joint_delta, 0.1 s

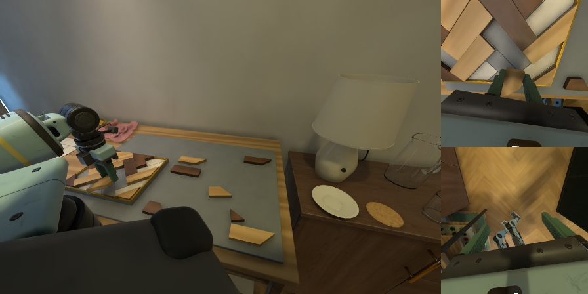R joints 146 96 -92 139 -73 109 -99, 287 -401 148, 1 -1 -100, -57 -82 0, 110. L joints 122 142 -84 120 92 -97 10, 98 621 77, 1 0 -100, 52 -85 1, 38. Torso joints 381. Base. Head 55 32. Camera 175 73 446, 49 69 -53, 82 -57 0

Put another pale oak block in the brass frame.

R499501499500499499499500 L503515498452490498243490 B500500500 E499500
